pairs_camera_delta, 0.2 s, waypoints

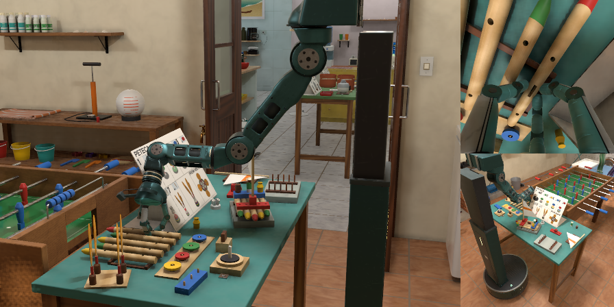R -247 243 1730, 1 97 23, 30 -22 93, 18, tips 0 -26 153, 11 7 150, -11 7 150. Base. Camera 668, -1 -97 -23

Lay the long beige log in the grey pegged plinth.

position x=+0 y=-44 z=-11 rotation rx=-0.4 ry=-0.6 rz=+0.2 grip=-15 thumb thumb_x=+0 thumb_y=+14 thumb_z=-6 index index_x=-5 index_y=-3 index_z=-3 middle middle_x=+7 middle_y=-5 middle_z=-4 | base forward=+0 left=+0 turn_left=+0.1
